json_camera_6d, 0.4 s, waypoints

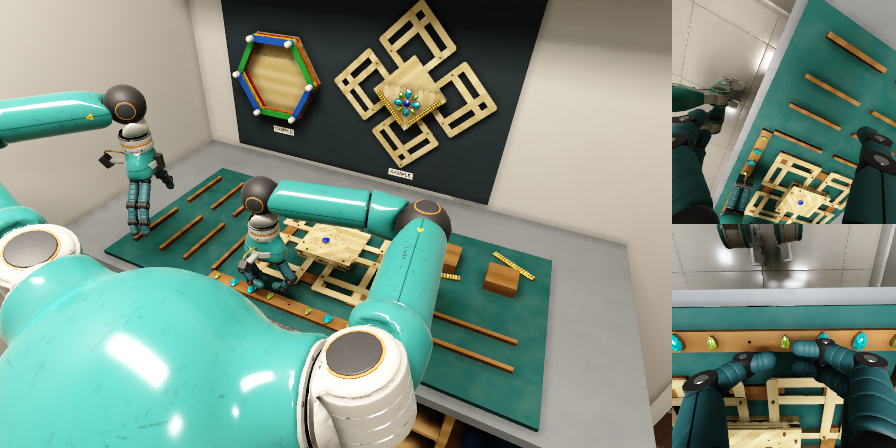R -144 137 894, -2 81 59, -92 -25 31, 15, tips 0 -16 130, 12 16 131, -12 15 131. L -395 -36 904, -2 79 61, 3 -61 79, 126, tips 0 88 138, 12 -86 139, -12 -87 139. Base. Camera 1507, 2 -80 -60
{"right": {"position": [-0.144, 0.137, 0.894], "rotation": [-0.393, 0.532, -0.750, -0.919, -0.248, 0.306], "gripper": 0.015, "thumb": [0.000, -0.016, 0.130], "index": [0.012, 0.016, 0.131], "middle": [-0.012, 0.015, 0.131]}, "left": {"position": [-0.395, -0.036, 0.904], "rotation": [-0.999, -0.033, 0.010, 0.028, -0.613, 0.790], "gripper": 0.126, "thumb": [0.000, 0.088, 0.138], "index": [0.012, -0.086, 0.139], "middle": [-0.012, -0.087, 0.139]}, "base": [0.000, 0.000, 0.000]}

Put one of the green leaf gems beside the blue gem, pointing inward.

{"right": {"position": [-0.147, 0.162, 0.913], "rotation": [-0.406, 0.536, -0.740, -0.914, -0.259, 0.314], "gripper": 0.015, "thumb": [0.000, -0.017, 0.130], "index": [0.012, 0.015, 0.131], "middle": [-0.012, 0.015, 0.131]}, "left": {"position": [-0.395, -0.036, 0.904], "rotation": [-0.999, -0.033, 0.010, 0.029, -0.613, 0.790], "gripper": 0.126, "thumb": [0.000, 0.088, 0.138], "index": [0.012, -0.086, 0.139], "middle": [-0.012, -0.087, 0.139]}, "base": [0.000, 0.000, 0.000]}
